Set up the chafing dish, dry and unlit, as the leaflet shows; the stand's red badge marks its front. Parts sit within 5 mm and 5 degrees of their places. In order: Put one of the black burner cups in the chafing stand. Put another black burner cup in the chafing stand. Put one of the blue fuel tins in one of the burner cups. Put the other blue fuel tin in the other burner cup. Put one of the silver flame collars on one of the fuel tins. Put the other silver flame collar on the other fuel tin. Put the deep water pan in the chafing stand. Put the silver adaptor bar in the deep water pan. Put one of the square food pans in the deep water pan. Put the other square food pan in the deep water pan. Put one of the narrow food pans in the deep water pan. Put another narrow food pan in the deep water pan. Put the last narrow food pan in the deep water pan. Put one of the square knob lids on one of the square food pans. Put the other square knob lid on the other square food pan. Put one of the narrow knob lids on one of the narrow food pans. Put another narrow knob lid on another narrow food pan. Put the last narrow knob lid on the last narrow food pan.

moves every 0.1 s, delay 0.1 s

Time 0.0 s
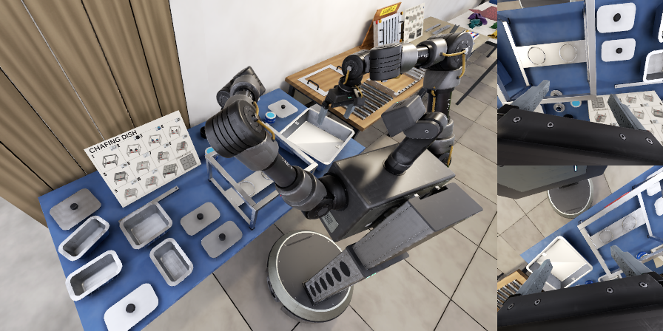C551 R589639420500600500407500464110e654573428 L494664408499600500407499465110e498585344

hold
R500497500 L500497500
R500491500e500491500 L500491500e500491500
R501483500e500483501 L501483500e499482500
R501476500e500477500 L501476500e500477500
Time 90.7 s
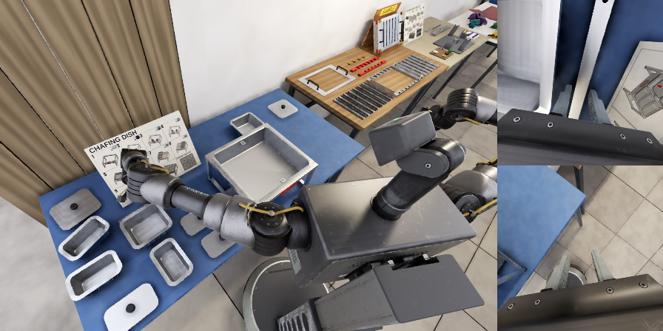C551 R679673428501595531600499498042e728603373 L402745383507599492434511574032e434645348

hold
hold
L500504500
hold
hold
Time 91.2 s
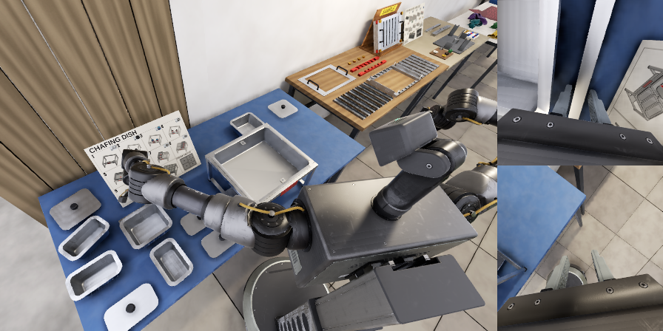C551 R679673428501595531600500499042e728603373 L403746383507599493433510574031e435646349

L500504500500500499477
hold
hold
hold
hold
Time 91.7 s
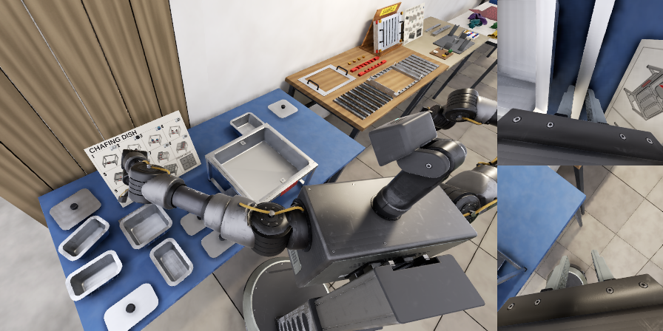C551 R679673428501595531600500498042e728603373 L402746383507600493433510574022e435646349

hold
L500495501500501500500
L498487503
L495481506501500501500
L495482505502499502500
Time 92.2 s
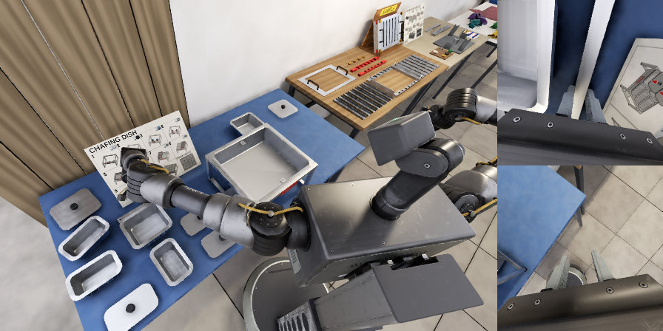C551 R679673428501595531600499498042e728603373 L402743384507600493434510574021e434645348

L497488504
hold
hold
hold
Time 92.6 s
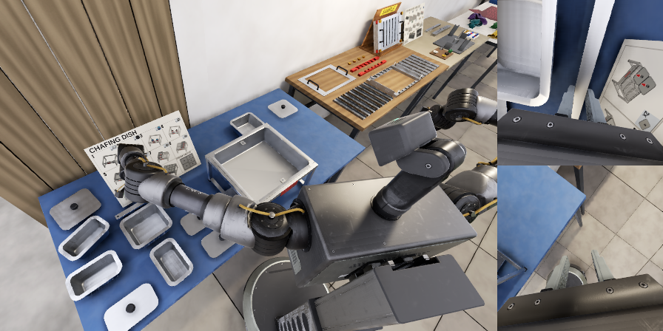C551 R679673428501595531600499498042e728603373 L401739386505600495433507574021e434642347

L506488501500503500500
L513474503500506500500
L522459505500509500500e492471485
L530450506500512500500
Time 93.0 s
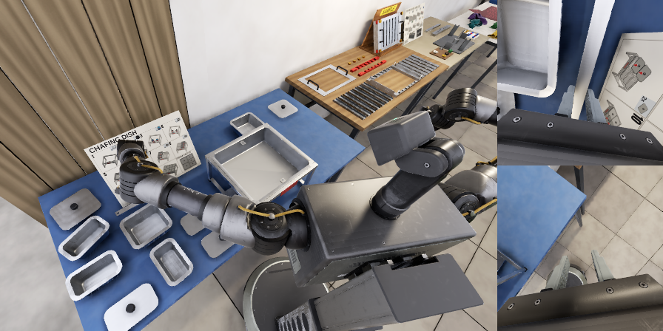C551 R679673428501595531600499498042e728603373 L404733387505600495438507578021e432639345

L536445508499514500500
L540443510499516499500e499469492
L542445510499517499500e503463498
L545446511500518500500e506460501
